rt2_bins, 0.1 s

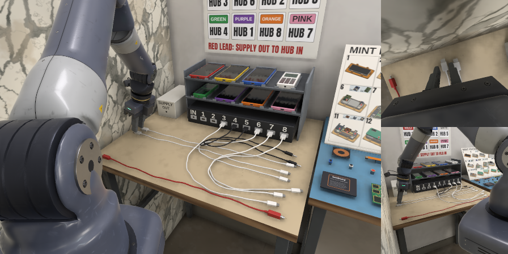R 629 78 32, 12 28 -95, 90 -43 -1, 24. Base. Camera -161 -204 471, 87 10 -49, 7 -100 -7

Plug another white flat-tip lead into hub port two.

0 127 128 124 128 128 128 200 128 128 128
